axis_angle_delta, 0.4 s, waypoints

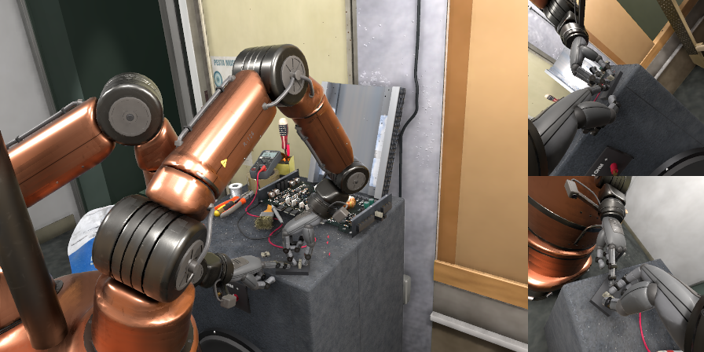R 398 -249 22, -20 -3 -98, -16 99 0, 3, tips 13 28 104, 13 50 105, 5 37 63, -8 34 56. L 336 -181 -22, 27 -16 -95, -83 46 -32, 0, tips 28 -65 80, 27 -112 90, 4 -33 54, -9 -31 49. Camera -396 -509 579, 85 34 -39, 33 -94 -10

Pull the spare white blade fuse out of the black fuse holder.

right position: 0.1 0.0 -0.1; rotation: 0.61 0.80 0.00 0.1; gripper: 0.0; thumb: 0.0 0.5 0.0; index: 0.1 -0.5 0.0; middle: 0.0 0.0 0.0; ring: 0.0 0.0 0.0
left position: -0.6 0.4 -1.8; rotation: 0.69 0.71 -0.13 5.2; thumb: 0.0 0.0 -0.1; index: -0.3 4.7 1.6; middle: 0.0 0.0 0.0; ring: 0.0 0.0 0.0
